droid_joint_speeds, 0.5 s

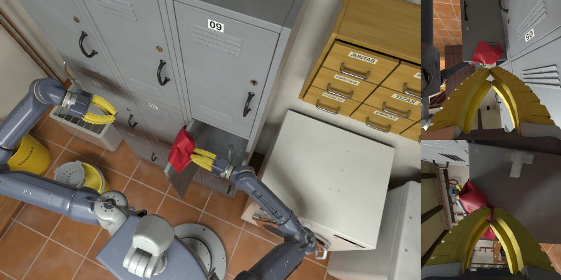R joints 54 21 -67 120 105 -31 -113, 398 183 1147, -19 98 -2, 0 -2 -100, 0. L joints 76 117 -56 118 -54 88 -83, 297 476 1300, 39 -73 -57, 88 47 0, 0. Camera 131 -128 2229, 31 25 -92, 60 -80 -1

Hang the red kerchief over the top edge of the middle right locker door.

[-0.04, -0.03, 0.01, -0.02, 0.01, 0.01, -0.07, 1.00, 0.00, 0.00, 0.00, 0.00, 0.00, 0.00, 0.00, 1.00]
